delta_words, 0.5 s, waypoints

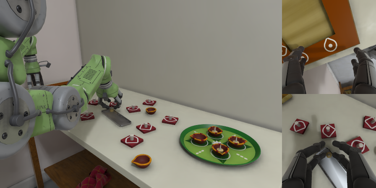R -139 321 858, 4 79 60, 100 0 -7, 17, tips 18 -17 147, 18 17 147, -18 17 147, -18 -17 147. L -567 293 1026, 2 100 4, 34 3 -94, 126, tips 18 74 147, 18 -74 147, -18 -74 147, -18 74 147. Base. Camera 360, 0 31 95, 100 1 0

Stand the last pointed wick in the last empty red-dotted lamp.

R right 0 close 12t500506500i500494500m500495500r500506500 L right 0 B500500500
